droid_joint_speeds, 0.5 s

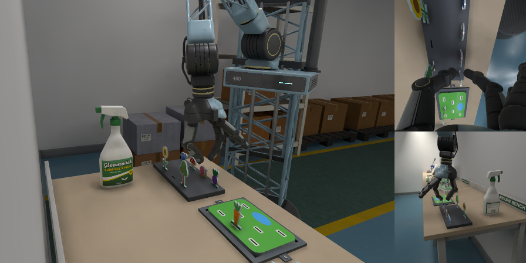R joints 23 46 30 114 -33 34 -117, 629 30 95, -8 6 -99, -83 55 11, 14, tips 0 -20 175, 30 125 157, 0 18 178, -30 124 157. Torso joints 487. Camera 1365 375 396, -86 -44 -27, -47 88 5

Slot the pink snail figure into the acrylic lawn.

[0.02, 0.02, -0.04, 0.05, -0.04, -0.07, 0.00, 0.91, 0.000, 0.000, 0.000, 0.000, 0.000, 0.000, 0.000, 0.000, 0.000, 0.000, 0.000, 0.000, 0.000]
